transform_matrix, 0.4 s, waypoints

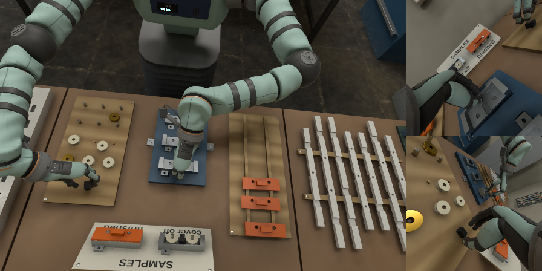R 676 -194 47, 22 5 -97, -23 97 0, 25, tips 13 20 104, 20 58 105, 6 58 105. L 617 41 37, 5 -7 -100, -100 7 -5, 0, tips 12 -33 104, 19 -44 105, 4 -43 105. Camera 816 52 677, -44 8 -90, -5 99 11
right matrix: -0.950 -0.226 0.217 0.676 -0.220 0.974 0.052 -0.194 -0.223 0.002 -0.975 0.047; gripper: 0.025; thumb: 0.013 0.020 0.104; index: 0.020 0.058 0.105; middle: 0.006 0.058 0.105
left matrix: -0.070 -0.996 0.050 0.617 -0.995 0.067 -0.069 0.041 0.065 -0.055 -0.996 0.037; gripper: 0.000; thumb: 0.012 -0.033 0.104; index: 0.019 -0.044 0.105; middle: 0.004 -0.043 0.105

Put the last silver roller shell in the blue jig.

right matrix: -0.950 -0.226 0.217 0.676 -0.220 0.974 0.053 -0.195 -0.223 0.003 -0.975 0.047; middle: 0.005 0.058 0.105
left matrix: -0.070 -0.997 0.044 0.614 -0.996 0.067 -0.065 0.044 0.061 -0.049 -0.997 0.035; thumb: 0.013 -0.051 0.097; index: 0.018 -0.037 0.102; middle: 0.004 -0.035 0.100
